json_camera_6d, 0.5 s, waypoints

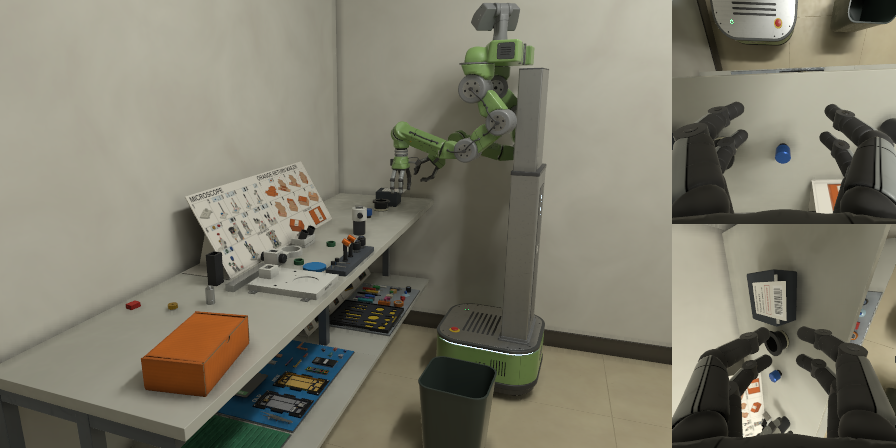R 416 -240 2619, -66 64 39, 69 73 -4, 30, tips 19 -23 147, 18 23 147, -18 22 147, -18 -23 147. L 291 -156 2370, 2 97 25, -44 23 -87, 90, tips 18 53 147, 18 -53 146, -18 -53 147, -18 53 146. Base. Camera 596, -2 -97 -25
{"right": {"position": [0.416, -0.240, 2.619], "rotation": [0.308, -0.244, 0.919, 0.686, 0.726, -0.037], "gripper": 0.030, "thumb": [0.019, -0.023, 0.147], "index": [0.018, 0.023, 0.147], "middle": [-0.018, 0.022, 0.147], "ring": [-0.018, -0.023, 0.147]}, "left": {"position": [0.291, -0.156, 2.370], "rotation": [0.899, 0.089, -0.430, -0.438, 0.232, -0.868], "gripper": 0.090, "thumb": [0.018, 0.053, 0.147], "index": [0.018, -0.053, 0.146], "middle": [-0.018, -0.053, 0.147], "ring": [-0.018, 0.053, 0.146]}, "base": [0.000, 0.000, 0.000]}

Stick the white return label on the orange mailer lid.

{"right": {"position": [0.417, -0.241, 2.618], "rotation": [0.308, -0.246, 0.919, 0.685, 0.727, -0.035], "gripper": 0.030, "thumb": [0.019, -0.023, 0.147], "index": [0.018, 0.023, 0.147], "middle": [-0.018, 0.023, 0.147], "ring": [-0.018, -0.023, 0.147]}, "left": {"position": [0.292, -0.157, 2.370], "rotation": [0.899, 0.092, -0.429, -0.438, 0.234, -0.868], "gripper": 0.090, "thumb": [0.018, 0.053, 0.147], "index": [0.018, -0.052, 0.146], "middle": [-0.018, -0.052, 0.147], "ring": [-0.018, 0.053, 0.146]}, "base": [0.039, -0.026, -0.022]}
